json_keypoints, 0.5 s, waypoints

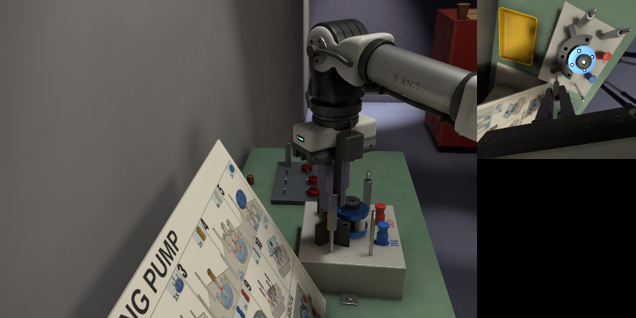R 638 82 1005, 0 2 -100, -81 -59 -1, 13. Base. Camera 645 715 1348, 19 -90 -40, -98 -18 -5
{"arm": {"points": [638.5, 79.4, 1125.0, 651.3, 91.3, 1005.2, 624.8, 72.2, 1004.9]}, "base": [0.0, 0.0, 0.000]}

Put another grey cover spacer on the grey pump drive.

{"arm": {"points": [638.6, 79.4, 1118.1, 646.3, 87.6, 998.2, 630.0, 75.9, 998.0]}, "base": [0.1, 0.0, 0.000]}
